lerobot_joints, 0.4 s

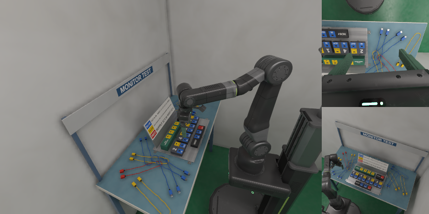R joints -25 8 86 0 86 25, 420 98 362, 0 0 -100, 0 100 0, 110. Torso joints 469. Base. Camera 259 733 920, 36 -77 -52, -93 -35 -13
{"j1.pos": -25.3, "j2.pos": 8.2, "j3.pos": 86.1, "j4.pos": 0.0, "j5.pos": 85.7, "j6.pos": 25.3, "grip.pos": 100, "t1.pos": 468.6, "forward.pos": 0.0, "left.pos": 0.0, "turn_left.pos": 0.0}

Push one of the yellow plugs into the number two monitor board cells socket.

{"j1.pos": -25.4, "j2.pos": 8.2, "j3.pos": 86.0, "j4.pos": 0.0, "j5.pos": 85.8, "j6.pos": 25.4, "grip.pos": 100, "t1.pos": 468.7, "forward.pos": 55.2, "left.pos": 104.6, "turn_left.pos": -2.7}
